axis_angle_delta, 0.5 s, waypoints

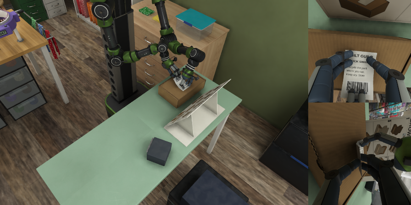R 510 23 125, 86 -1 -50, 50 -1 86, 0, tips 0 -6 145, 12 6 146, -12 6 146. L 592 22 104, 0 2 -100, -2 -100 -2, 29, tips 0 24 145, 12 -23 147, -12 -23 146. Base. Camera 1198 -904 1204, -45 46 -77, 70 72 2

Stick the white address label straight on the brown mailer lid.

right position: 0.0 0.0 0.0; thumb: 0.0 1.5 -0.8; index: 0.0 -1.4 -0.7; middle: 0.0 -1.6 -0.8
left position: 0.0 0.0 -0.3; rotation: 0.41 -0.91 -0.09 0.1; gripper: 2.9; thumb: 0.0 0.0 0.0; index: 0.0 0.0 0.0; middle: 0.0 0.1 0.0
base: 0.0 0.0 0.0
